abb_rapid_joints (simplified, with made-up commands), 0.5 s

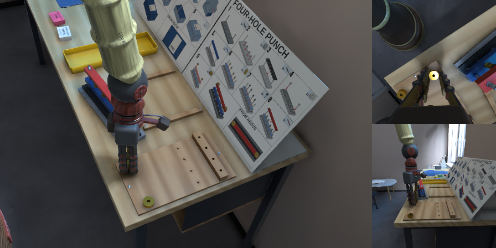R joints -16 40 48 81 0 11 -131, 507 134 27, 0 0 -100, 56 83 0, 25. Torso joints 404. Camera 264 -408 869, 39 52 -76, 85 -51 9
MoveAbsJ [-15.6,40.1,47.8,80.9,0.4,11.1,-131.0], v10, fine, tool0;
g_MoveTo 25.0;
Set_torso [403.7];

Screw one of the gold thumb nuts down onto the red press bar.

MoveAbsJ [-17.7,31.3,46.2,86.7,-0.3,15.6,-137.3], v150, fine, tool0;
g_MoveTo 16.5;
